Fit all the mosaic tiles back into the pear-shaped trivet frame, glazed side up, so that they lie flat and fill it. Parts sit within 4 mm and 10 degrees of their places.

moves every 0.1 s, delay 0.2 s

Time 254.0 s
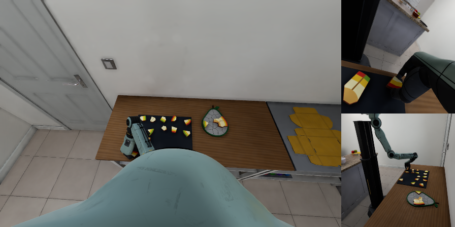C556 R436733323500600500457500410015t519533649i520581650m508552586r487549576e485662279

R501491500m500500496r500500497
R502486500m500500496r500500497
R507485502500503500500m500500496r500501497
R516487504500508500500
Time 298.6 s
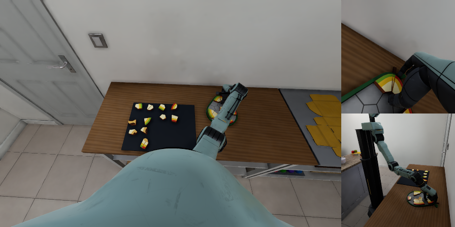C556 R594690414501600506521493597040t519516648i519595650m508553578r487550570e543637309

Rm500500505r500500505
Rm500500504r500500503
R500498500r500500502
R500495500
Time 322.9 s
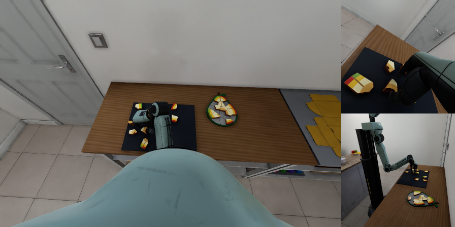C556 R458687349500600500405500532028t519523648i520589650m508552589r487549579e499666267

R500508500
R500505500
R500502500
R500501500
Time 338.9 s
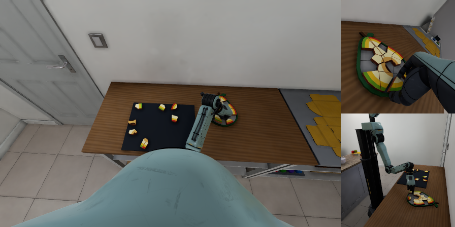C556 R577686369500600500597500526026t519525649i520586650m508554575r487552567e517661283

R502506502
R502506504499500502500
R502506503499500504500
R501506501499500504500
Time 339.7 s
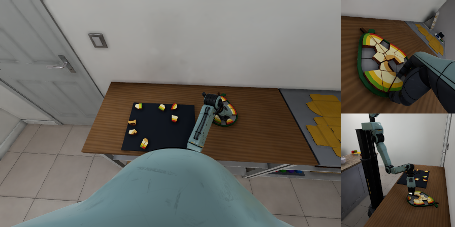C556 R577690369494600499597506525026t519525649i520586650m508554575r487552567e518660285

hold
R500501500t501506499i500494499
Rt499500500i500499500
Rt500499500i500501500
hold
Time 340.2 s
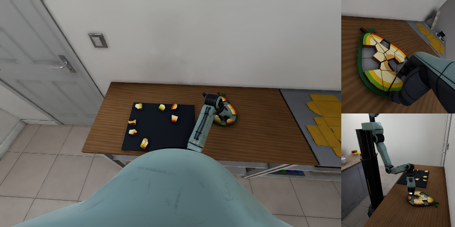C556 R577691369494600498596507525027t519524649i519586650m508554575r487552567e518660285

Rt500499500i500501500
Ri500501500
R500497501t500495500i500505500m500500501r500500501
R499493500t500493500i500509500m500499506r500498505
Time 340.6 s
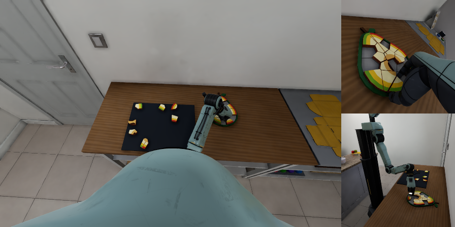C556 R577691369494600498596507525030t519522649i520588650m508554575r487552567e518660285

R498488500t500490500i500510500m500498509r500499506
R497485499i500508500m500498509r500499506
R489486496500498500500m500500507r500499506
R479489492500495500500m500501505r500498505
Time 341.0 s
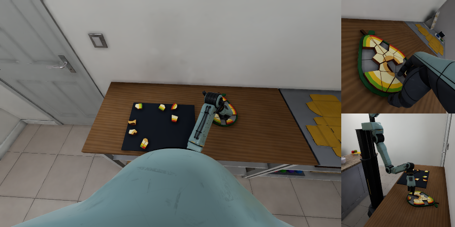C556 R576685369494600499596506526044t519512649i520599650m508551585r487550574e519659286

R467493487500492500500r500498504
R456497484500490500500
R448500481501488500500t500501500m500500501
R444500479501487500500r500500501
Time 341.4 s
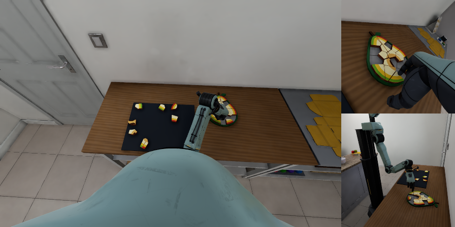C556 R563683364494600498593506536046t519511649i520600650m508552589r487548579e512663278

R442500478500486500500
R441501479500486500500
R441501479501486500500
R441501478501486500500
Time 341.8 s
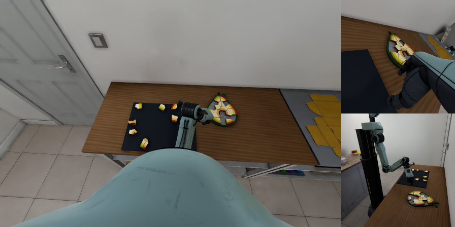C556 R538682355496600499584504554045t519512649i520600650m508552589r487548580e504667262

R442500478500487500500
R442501479500487500500
R443501480500486501500
R445501480500487501500
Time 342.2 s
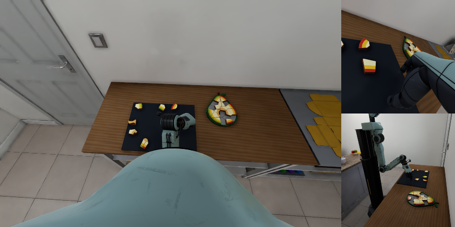C556 R513682345499600500571501570045t519512649i520600650m508552589r487548580e502668247

R447501481500488501500
R448501481500488501500
R449501482499488500500
R449501482499488500500
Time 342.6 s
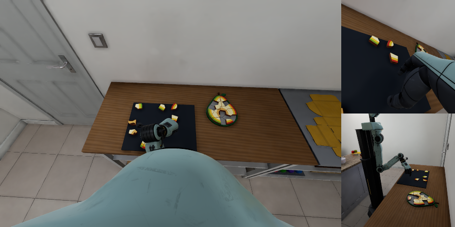C556 R487683335500600500555500583045t519512649i520600650m508552589r487548580e506667240

R450502482500488501500
R456504484500489501500
R465505487499491501500
R476506492499494501500
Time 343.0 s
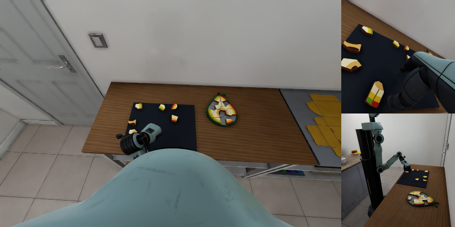C556 R467684328501600501541499591045t519512649i520600650m508552589r487548580e508667241

R486507496
hold
hold
R500500500500499500500
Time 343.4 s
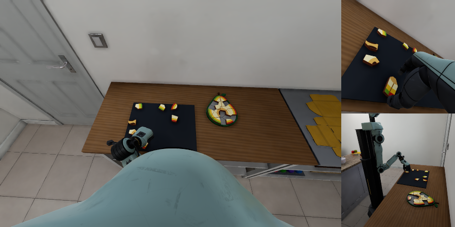C556 R462686326500600500537500593045t519512649i520600650m508552589r487548580e509667242

hold
hold
R500504500
R500508500
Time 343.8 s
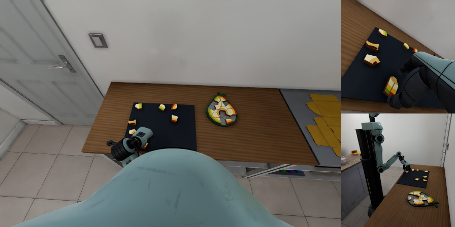C556 R462686326500600500536500593045t519512649i520600650m508552589r487548580e509667241

R500510500
R500509500
R500508500
R500506500
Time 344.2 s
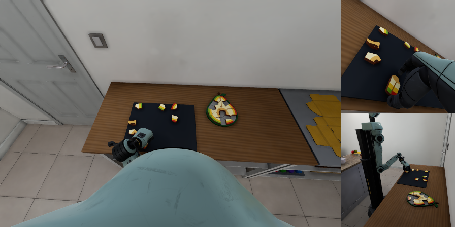C556 R462689326500600500536500593045t519512649i520600650m508552589r487548580e510667240

hold
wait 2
Rt500504500i500497500
Rt500505500i500496500
Rt500505500
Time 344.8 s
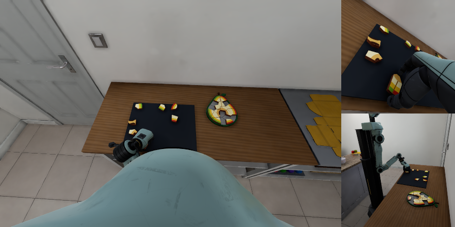C556 R462691326500600500537500593043t519514649i520599650m508552589r487548580e511667240

Rt500504500i500496500
Rt500504500i500495500
Rt500504500i500495500
Rt500499500i500499500
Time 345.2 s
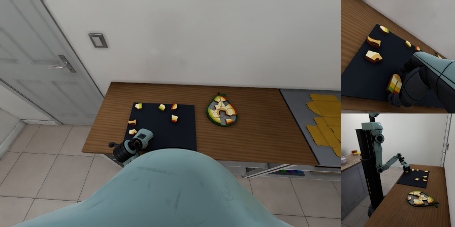C556 R462691326500600500536500593037t519518649i520595650m508552589r487548580e511667240

Rt501504499i501495499m500500499r500500499
Rt501510499i501490499m500500496r500500496
Rt501514498i501488498
R500499500m500500496r500500496
R500496500t500514498i501487498m500500496r500500497
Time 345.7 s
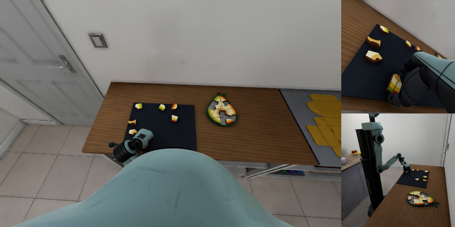C556 R462691326500600500536500593035t520519649i520593650m508552587r487548577e511667240

R500491500m500500496r500500497
R501486501m500500496r500500497
R506484504t501513499m500500496r500501497
R514486509500499500500
